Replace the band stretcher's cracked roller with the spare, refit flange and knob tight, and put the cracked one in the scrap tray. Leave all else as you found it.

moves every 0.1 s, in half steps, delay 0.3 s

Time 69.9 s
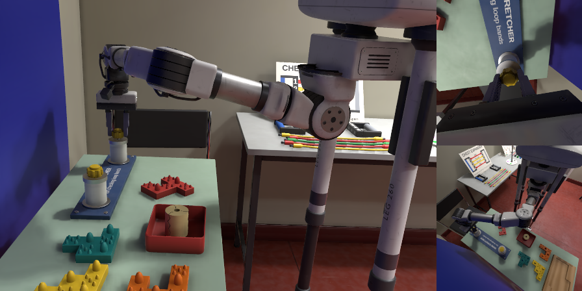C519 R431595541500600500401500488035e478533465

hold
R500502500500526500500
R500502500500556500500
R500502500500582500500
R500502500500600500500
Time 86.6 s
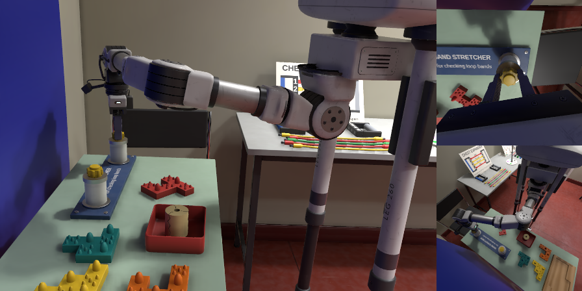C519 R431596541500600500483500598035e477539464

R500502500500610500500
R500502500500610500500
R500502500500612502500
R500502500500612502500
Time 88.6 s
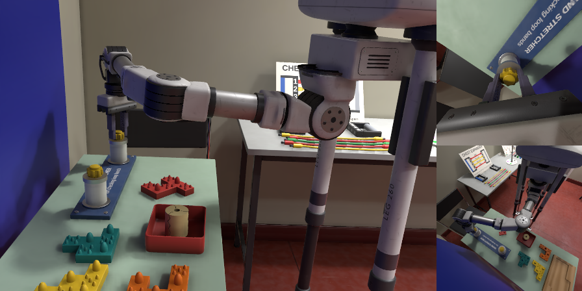C519 R431596541500600500440500420035e476547464

hold
hold
hold
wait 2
R500500500500494500500
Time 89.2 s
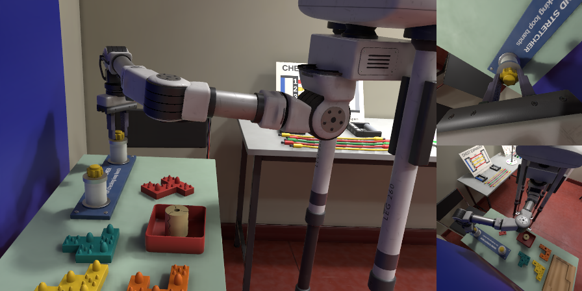C519 R431596541500600500438500421035e476547464

R500500500500464500500
R500500500502432500500
R500500500502408500500
R500500500500394500500e500498500
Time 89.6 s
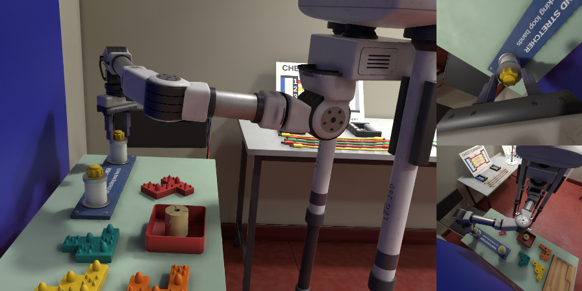C519 R431597541500600500439500420051e476547464

R500500500500390500500
R500500502500390500500
R500498500500388500500
R500498500500388500500
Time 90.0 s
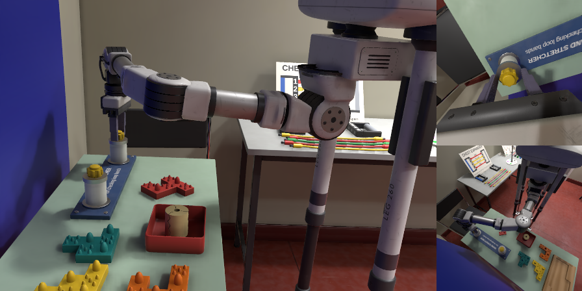C519 R431597541500600500499500400051e476546463

R498500500500388500500
R498500500502388500500e498500502
R500500500502388500500
R502500498500390500500
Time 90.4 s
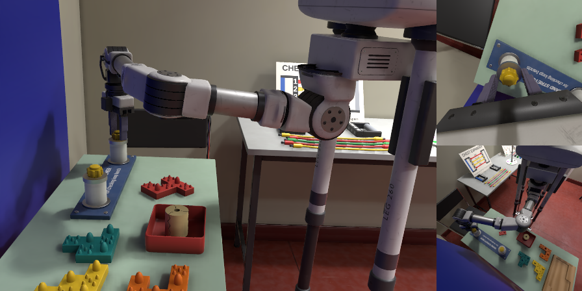C519 R431596541500600500573500432051e476545464

R500500500500390500500
R500500502500390500500
R500500500500400500500
R500500500502416500500
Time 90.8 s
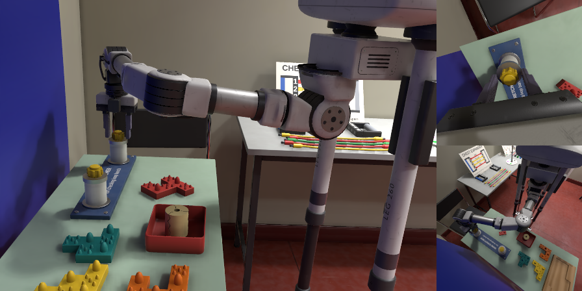C519 R431596541500600500600500509051e476544464

R500500500502450500500
hold
R500498500500498500500
R500498500500500500460
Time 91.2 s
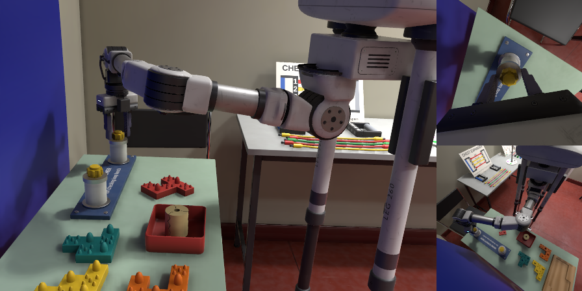C519 R431596541500600500568500574051e477542464

R500500500500500500460
R500502500500500500460
hold
R500500500500500500460
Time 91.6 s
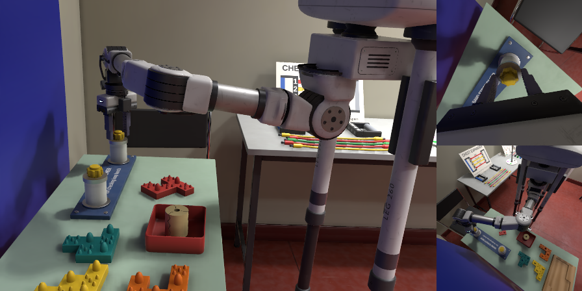C519 R431596541500600500561500579051e477542463

R500500500500500500465
R500500500500506500500
R500500500500536500500
R500500500500570500500
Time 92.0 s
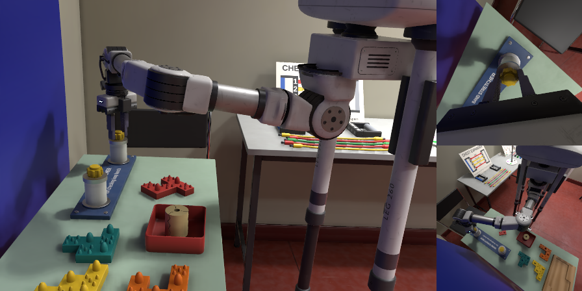C519 R431596541500600500561500579035e477542463

R500500500498592500500
R500500500498604500500
R500500500498610500500
R500500500498612502500
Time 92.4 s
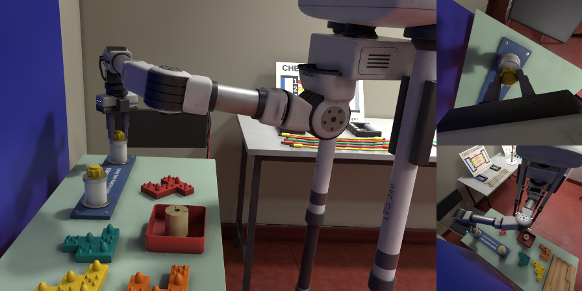C519 R431596541500600500580500560035e477542463

R500500500500612502500
R500500500500612502500
R500500500500612502500
R500500500500610502500
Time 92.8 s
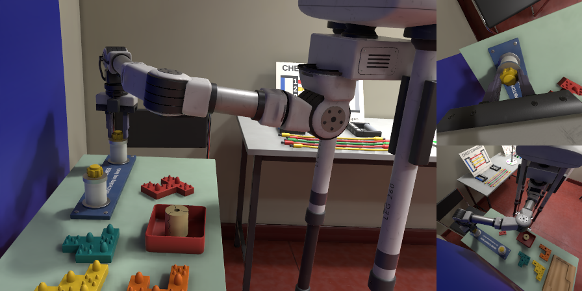C519 R431596541501600500599500484035e476544464

R500502500500600502500
R500502500500590502500e500510498
R500502500500584502500
R500502500502578502500
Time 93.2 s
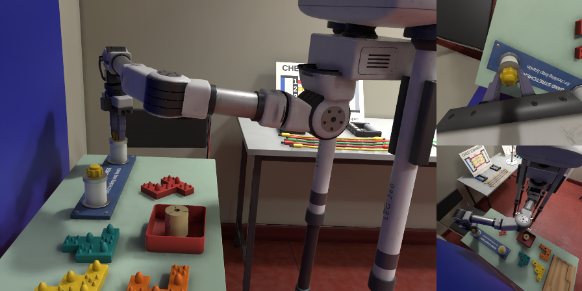C519 R431597541501600500554499416035e476545464

R500502500502568502500
R500502500502558502500
R500500500502546502500
R500500500500534500500
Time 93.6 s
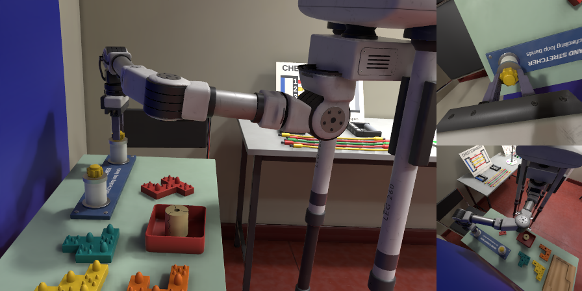C519 R431597541501600499494499400035e476546464

R500500500500522500500
hold
hold
R500500500500506500516
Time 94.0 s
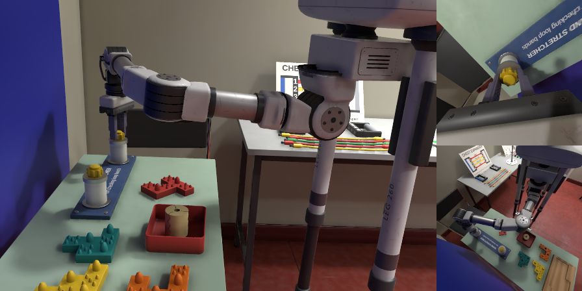C519 R431597541500600500463500407035e476547464

hold
hold
hold
R500496500
R500474500
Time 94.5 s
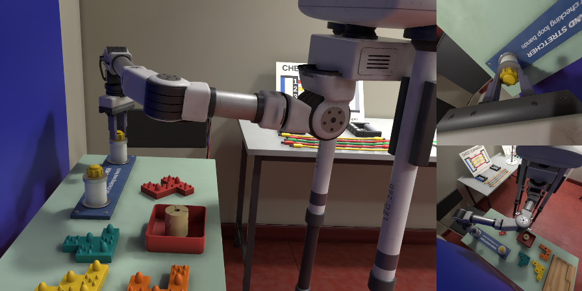C519 R431597541500600500460500408039e476547464

R500446500500500500540
R502426500500500500540
R504416499500500500540
R510416497500500500531
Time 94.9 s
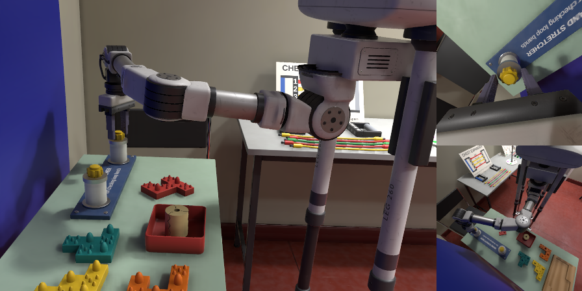C519 R431594541500600500458500409051e476546464

R513422494
R519446491e513454490
R521472493e512462486
R514488496
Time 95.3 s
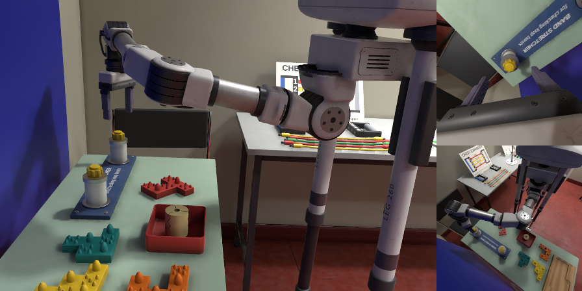C519 R432577541500600500459500409091e477537465

hold
hold
hold
hold
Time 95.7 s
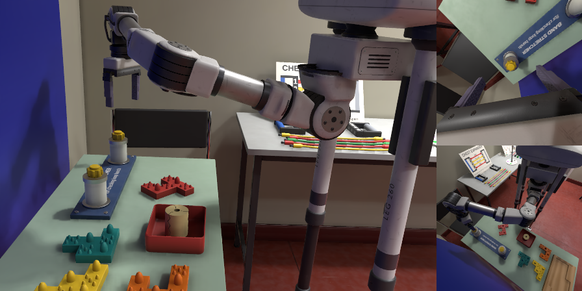C519 R436569540500600500459500409110e479530463

hold
hold
hold
hold
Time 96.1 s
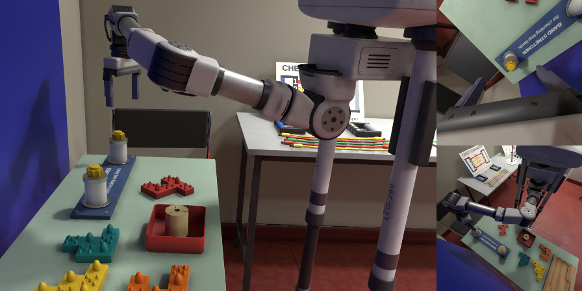C519 R436569540500600500459500409110e479530463

hold
hold
hold
hold
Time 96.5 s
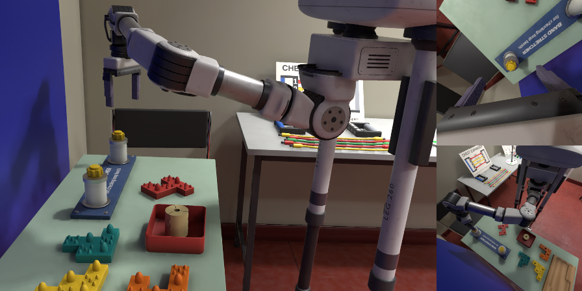C519 R436569540500600500459500409110e479530463

done
